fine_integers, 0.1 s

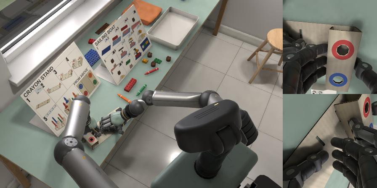R 617 -60 24, 42 58 -69, 40 56 72, 4, tips 0 -11 144, 23 11 146, 0 11 147, -23 11 147. L 629 19 44, 1 -11 -99, 2 99 -11, 39, tips 0 46 145, 23 -11 146, 0 -11 146, -23 -11 146. Base. Camera -32 379 1336, 41 -45 -79, -71 -71 3
61659,-6030,2394,8251,25573,10870,439,0,-1103,14384,2303,1062,14650,0,1106,14662,-2303,1073,14655,62858,1851,4361,277,31238,-1707,3889,0,4602,14500,2303,-1064,14590,0,-1056,14612,-2303,-1057,14640,0,0,0

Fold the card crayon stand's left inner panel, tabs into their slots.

61330,-6150,1100,8306,25725,10739,2872,0,-3592,14981,2303,1113,14648,0,1112,14648,-2303,1112,14647,62915,1874,3913,281,31262,-1788,4873,0,5552,14450,2303,-1364,14590,0,-1357,14612,-2303,-1358,14640,0,-4,-4
